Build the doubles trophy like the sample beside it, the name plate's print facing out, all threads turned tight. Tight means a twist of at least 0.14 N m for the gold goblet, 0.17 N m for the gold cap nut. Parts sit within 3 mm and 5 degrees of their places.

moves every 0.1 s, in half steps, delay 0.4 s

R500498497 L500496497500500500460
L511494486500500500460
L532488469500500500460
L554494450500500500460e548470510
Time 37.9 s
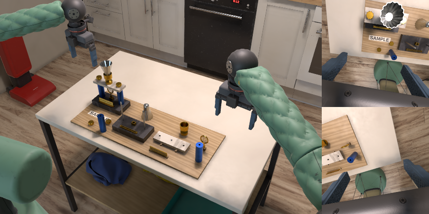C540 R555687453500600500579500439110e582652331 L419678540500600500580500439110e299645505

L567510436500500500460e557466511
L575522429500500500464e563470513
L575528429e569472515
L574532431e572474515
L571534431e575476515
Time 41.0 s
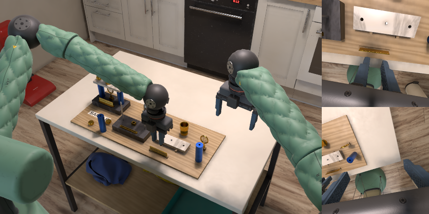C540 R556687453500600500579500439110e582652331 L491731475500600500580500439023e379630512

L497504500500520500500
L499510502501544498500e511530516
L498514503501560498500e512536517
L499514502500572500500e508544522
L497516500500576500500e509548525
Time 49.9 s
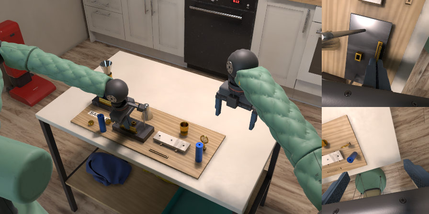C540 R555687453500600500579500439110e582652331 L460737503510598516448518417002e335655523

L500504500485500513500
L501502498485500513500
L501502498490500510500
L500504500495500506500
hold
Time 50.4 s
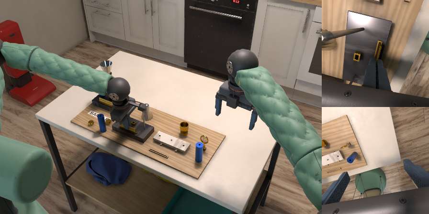C540 R556687453500600500579500439110e582652331 L460739504503600507447508416002e337656524

hold
hold
L500492497511500493500e502492497
L500480497518500486500e491486493
L500472497518500483500e485490493
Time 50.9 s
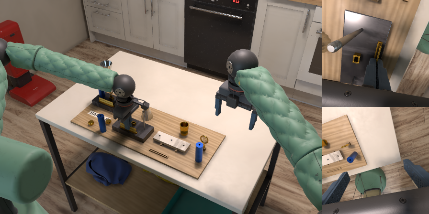C540 R555687453500600500579500439110e582652331 L460739504498600502447501415002e339656524

L500474497514500485500
L498486499508500493500
L500494500
hold
hold
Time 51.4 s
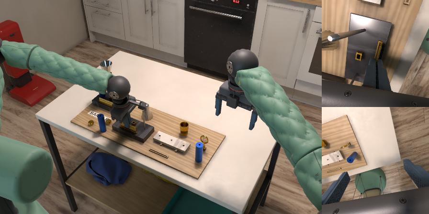C540 R555687453500600500579500439110e582652331 L460735503509599514448516416002e335653522

hold
hold
hold
L496498499
hold
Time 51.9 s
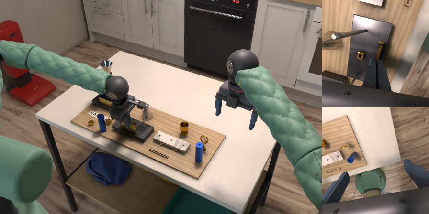C540 R556687453500600500579500439110e582652331 L460735504509598515448517417002e335653522

hold
hold
L498504499
L498512499
L498512499
L500506500
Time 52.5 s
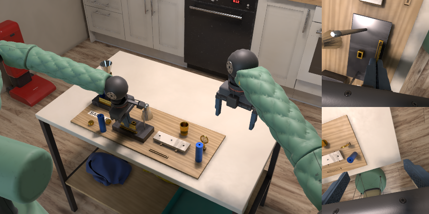C540 R555687453500600500579500439110e582652331 L460735504509598515448517417002e334653522

L500504497
L500502497
L497502498
L494502498
L493502499
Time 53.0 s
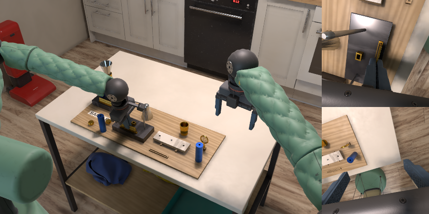C540 R555687453500600500579500439110e582652331 L460737504509598515448517417002e335654523

L493504499
L496502499495500506500
L497500498489500511500
L498502499486500512500
L500504500486500512500e531504506
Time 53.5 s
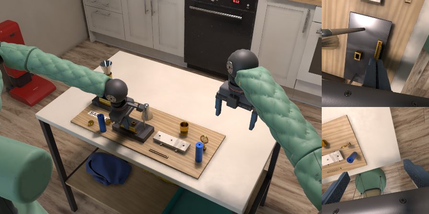C540 R556687453500600500579500439110e582652331 L459738504510598515448518417002e334655523

L500504500490500510500
L500502500492500507500
L500504500
hold
hold
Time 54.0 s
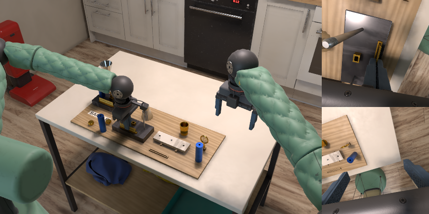C540 R555687453500600500579500439110e582652331 L460739504499600503446502416002e339655524

L500492497511500493500
L500480497521500486500
L500472497519500485500
L500474497514500488500
L498486499508500493500
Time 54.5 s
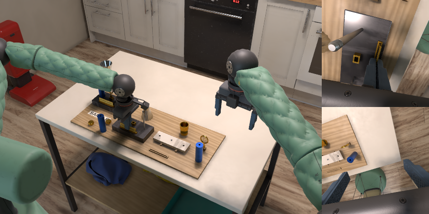C540 R555687453500600500579500439110e582652331 L460739504500600504446503416002e338656524

L500494500502500497500
hold
hold
L497504498e510502503
L497510498e513502503
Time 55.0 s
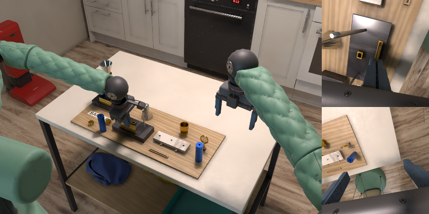C540 R555687453500600500579500439110e582652331 L460735504509598515447518417002e335654522

L498510499
L498508499
L498504499
L498502499
L496502499
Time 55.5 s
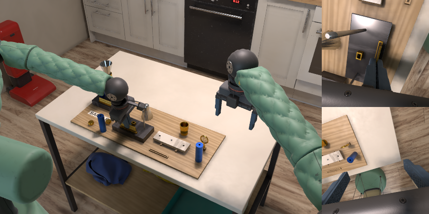C540 R555687453500600500579500439110e582652331 L460737504509598515447517417002e335654522

hold
L493502499
hold
L496502499494500505500
L497502500489500511500
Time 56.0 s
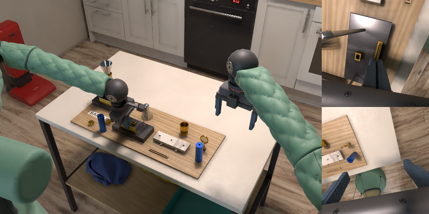C540 R555687453500600500579500439110e582652331 L460737503509598515447518417002e335654523

L500504500486500512500
L500504500486500512500
L500502500490500510500
L500502500494500508500
L498504499
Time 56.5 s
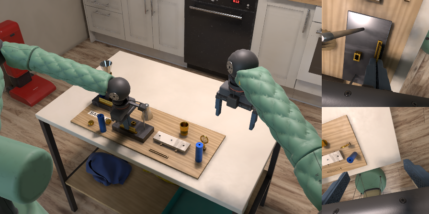C540 R556687453500600500579500439110e582652331 L459739504503600508446508416002e337655523

hold
L498504499
hold
L498504499500500500512
hold
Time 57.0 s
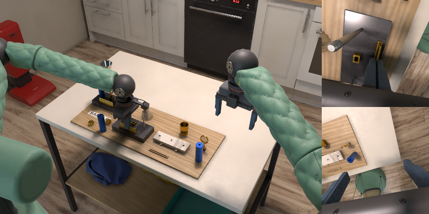C540 R555687453500600500579500439110e582652331 L460739504498600502446500416002e339656524

L498504499502500501500
L500498497
hold
hold
hold
hold
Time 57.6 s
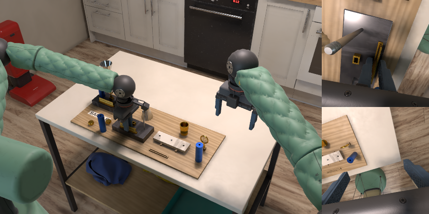C540 R556687453500600500579500439110e582652331 L460740504498600501446500416014e339656524

R515480487 L498472499e507490498
R534468473 L501444496500500500514e509476492
R554476453 L516428479e522468492
R571496441 L534428463e543468493
R577512440 L554440450e565468495
R569518447 L567456440e585468495
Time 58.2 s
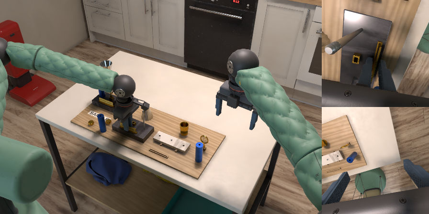C540 R558685451500600500579500439110e582652328 L460736504498600502446500416014e339653523

R552516459 L573468438498500499500e596472494
R531508473 L577476440e597478492
R511502489 L580482448e601484490
L586488455e604490490
L589492463500500497500e607498489
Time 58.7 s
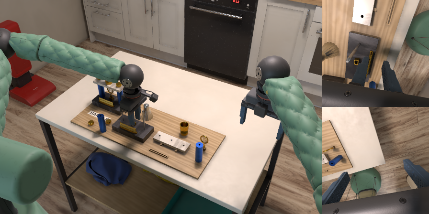C540 R576686437499600500579500439110e584659313 L473721492498600502446500416028e356643520

R496496499 L593496471e607504486
L594500479e603510484
L597504486500500497500e602518483
L596508496e599524483
L595510505e597528482
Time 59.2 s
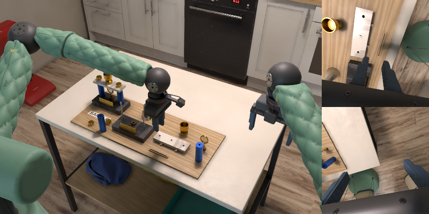C540 R580687435500600500579500439110e585660311 L498718479499600501446500416028e383638516

L587514509500500497500e589532483
L575518510e578534484
L553518510e560532488
L529516508e541526493
L512508504
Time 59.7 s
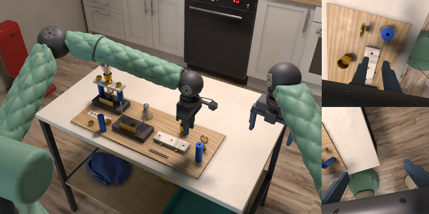C540 R580687434500600500579500439110e584660311 L525720477499600501446500416028e407642510

hold
hold
hold
hold
hold
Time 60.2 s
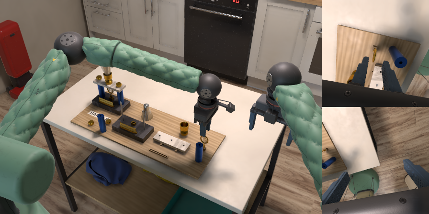C540 R579687434500600500579500439110e584659311 L536725479500600501446500416028e415646509

R496494499
L496496502
hold
R496496499 L497498500
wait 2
L497516500
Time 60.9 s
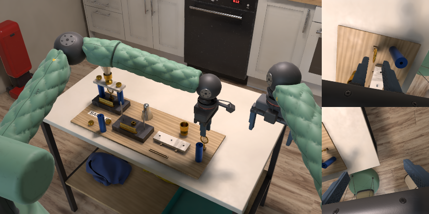C540 R579687434500600500579500439110e584659311 L536725479500600501446501416028e415646509

L496536502
L496546502e519532505
L497546500e520530503
L497538498e519530505
L496526499e518526503
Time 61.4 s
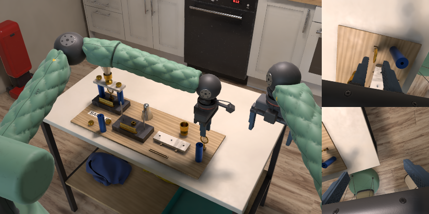C540 R579687434500600500579500439110e584659311 L536728479500600501446501416028e415648510

L497512500e514520501
Le513516500
hold
hold
L497496500500500500472
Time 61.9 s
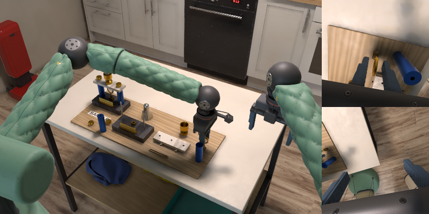C540 R579687434500600500579500439110e584659311 L536739480500600501446501416028e417652511

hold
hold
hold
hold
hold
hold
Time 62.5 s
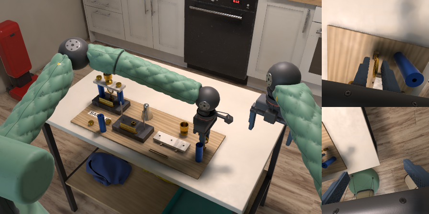C540 R579687434500600500579500439110e584659311 L536739480500600501446500416004e417652511

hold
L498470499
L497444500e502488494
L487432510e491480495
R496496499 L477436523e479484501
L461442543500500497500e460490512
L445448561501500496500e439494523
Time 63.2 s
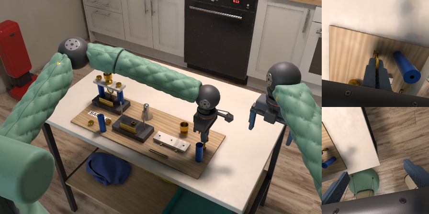C540 R579687434500600500579500439110e584659311 L536733480500600500446500416004e416650510

L435458568501498496500e432498526
L429462566502500497500e428500525
L422468561504500495500e423502524
L420472554504500495500e420504522
L414474549504500495500e414506519
